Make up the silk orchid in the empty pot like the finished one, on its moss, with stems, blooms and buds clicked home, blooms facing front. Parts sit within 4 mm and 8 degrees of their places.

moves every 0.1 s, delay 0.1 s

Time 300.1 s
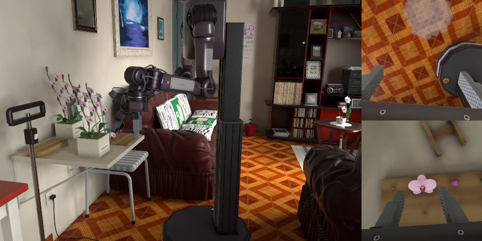C513 R395614686451587510521500598051e502530704 L458572514500600500493500600110e525534573

R499500501
R494502502
R489505503
R487510504500501500500
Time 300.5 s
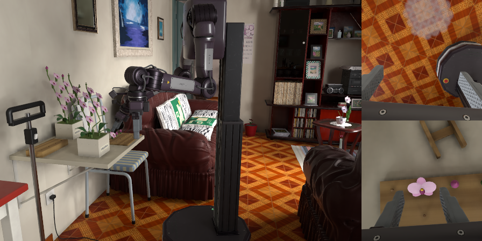C513 R392615687451587510521500598051e499530703 L458572514500600500493500600110e525534573

R489514503
R494514501
R499513501
R501511500
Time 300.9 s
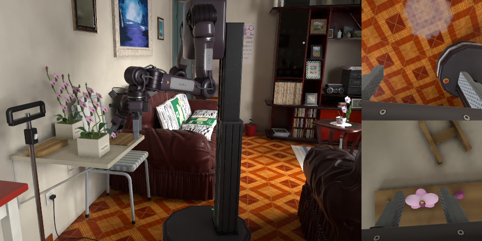C513 R389622688451587511522500598051e493529699 L458572514500600500493500600110e525534573

R502509500
R501505501
hold
hold
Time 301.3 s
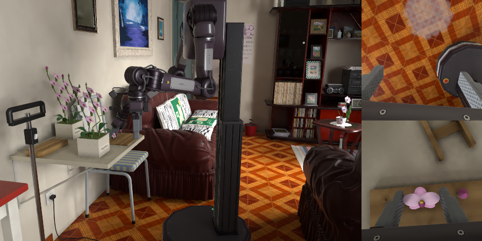C513 R389624688451587511522500598051e491529698 L458572514500600500493500600110e525534573

R501499500500500500494
hold
hold
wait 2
R501499500500500500494
